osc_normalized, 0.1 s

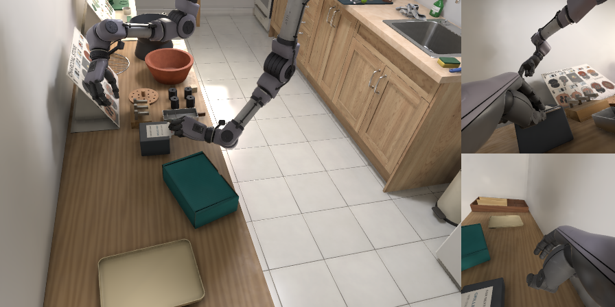R 547 -117 1030, -15 42 -89, 90 44 6, 41, tips 15 19 124, 23 75 125, 5 75 126, -11 40 66, -27 37 59. L 363 -4 886, 33 -78 -53, -52 32 -79, 1, tips 15 -37 124, 21 -52 125, 5 -55 126, -11 -40 66, -27 -38 59. Base. Camera 993 897 1748, -54 -51 -67, -73 68 8

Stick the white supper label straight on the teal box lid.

[0.000, 0.000, 0.000, 0.000, 0.000, 0.000, 0.16, 0.000, 0.000, 0.000, 0.000, 0.000, 0.000, 0.000, 0.000, 0.000, 0.000, 0.000, 0.000, 0.000, 0.000, 0.000, 0.000, 0.000, 0.000, 0.000, 0.000, 0.000, 1.00, 0.000, -0.012, -0.005, 0.000, 0.008, -0.004, 0.000, 0.008, -0.006, 0.000, 0.000, 0.000, 0.000, 0.000, 0.000, 0.000, 0.000, 0.000]
